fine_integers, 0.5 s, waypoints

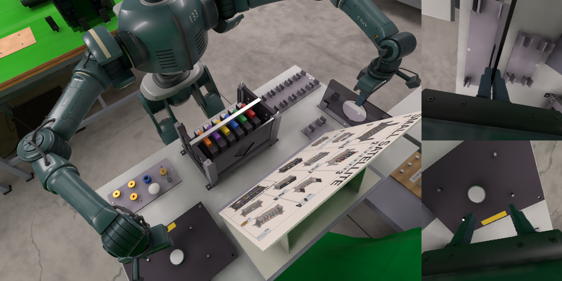R 544 -387 112, 0 0 -100, -27 -96 0, 62. L 561 401 130, 0 0 -100, 0 -100 0, 5. Base. Camera 731 -255 763, -49 23 -84, 57 81 -11
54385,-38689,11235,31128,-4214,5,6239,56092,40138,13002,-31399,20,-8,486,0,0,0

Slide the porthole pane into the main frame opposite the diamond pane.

54365,-38703,11250,31130,-4214,8,6239,54241,37547,25697,-31375,1542,-44,0,-2,-1,0
